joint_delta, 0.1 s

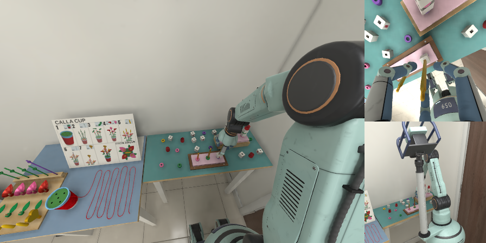R joints 11 17 121 6 33 135, 386 -74 925, 2 2 -100, -88 -48 -3, 40, tips 0 -28 146, 24 14 147, -24 14 147. Torso joints 272. Base. Camera 53 199 1523, 69 -9 -72, -13 -99 0

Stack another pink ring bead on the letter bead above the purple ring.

R502443480491578509500t500500499i500500500m500500499 B500500500
